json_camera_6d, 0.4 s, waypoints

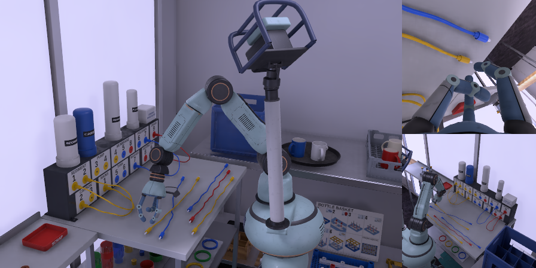R -203 333 1577, -18 98 -13, -29 -18 -94, 28, tips 0 28 102, 17 9 147, -16 10 146. Base. Camera 889, 2 -94 -33
{"arm": {"position": [-0.203, 0.333, 1.577], "rotation": [0.940, 0.132, -0.314, -0.290, -0.175, -0.941], "gripper": 0.028, "thumb": [0.000, 0.028, 0.102], "index": [0.017, 0.009, 0.147], "middle": [-0.016, 0.010, 0.146]}, "base": [0.000, 0.000, 0.000]}

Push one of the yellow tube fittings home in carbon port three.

{"arm": {"position": [-0.202, 0.371, 1.592], "rotation": [0.905, 0.156, -0.395, -0.365, -0.190, -0.911], "gripper": 0.028, "thumb": [0.000, 0.028, 0.102], "index": [0.017, 0.009, 0.147], "middle": [-0.017, 0.009, 0.146]}, "base": [0.000, 0.000, 0.000]}
